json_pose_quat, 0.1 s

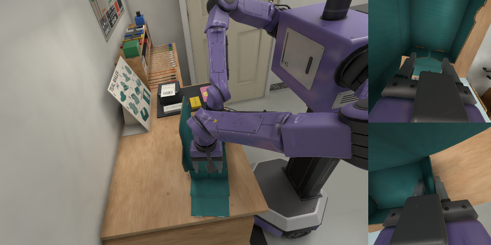R 467 2 34, 27 -6 -96, -23 -97 -1, 30. L 505 203 72, 1 -1 -100, -97 23 -1, 67. Base. Camera 552 578 642, 0 -74 -67, -98 13 -15
{"right": {"position": [0.467, 0.002, 0.034], "rotation": [0.013, 0.984, -0.113, 0.139], "gripper": 0.030}, "left": {"position": [0.505, 0.203, 0.072], "rotation": [0.003, -0.621, 0.784, -0.006], "gripper": 0.067}, "base": [0.000, 0.000, 0.000]}

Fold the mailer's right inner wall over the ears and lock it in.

{"right": {"position": [0.473, 0.000, 0.033], "rotation": [0.025, 0.977, -0.111, 0.181], "gripper": 0.027}, "left": {"position": [0.506, 0.203, 0.063], "rotation": [0.000, -0.620, 0.784, -0.002], "gripper": 0.068}}
